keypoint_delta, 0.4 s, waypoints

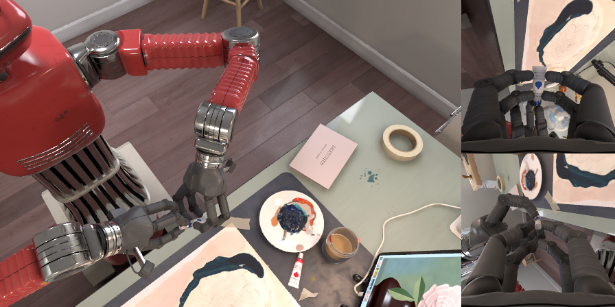R -118 678 240, 63 64 44, -52 77 -38, 5, tips 18 -10 145, 18 11 145, -18 5 146, -18 -5 146. L -79 713 241, -20 78 -60, 75 -27 -60, 15, tips 18 17 130, 18 -14 130, -18 -13 129, -18 13 130. Camera 1603, -1 86 51, 100 1 0

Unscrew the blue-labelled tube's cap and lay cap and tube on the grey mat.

R498504497494505502507495497t500523486i500466479m500464475r500536475 L500500500489504509512496491t500488493i500519487m500515492r500484489
